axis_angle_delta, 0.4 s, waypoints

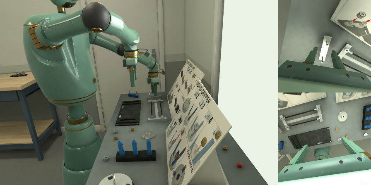R 390 -132 240, 0 0 -100, 0 -100 0, 110. L 496 205 46, -1 1 -100, 27 -96 -1, 46. Base. Camera 478 -1079 508, -7 94 -33, 100 4 -8

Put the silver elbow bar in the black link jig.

right position: 0.0 0.0 0.0
left position: 0.0 0.0 -2.3; rotation: 0.10 -0.98 -0.17 0.2
base: 0.0 0.0 0.0
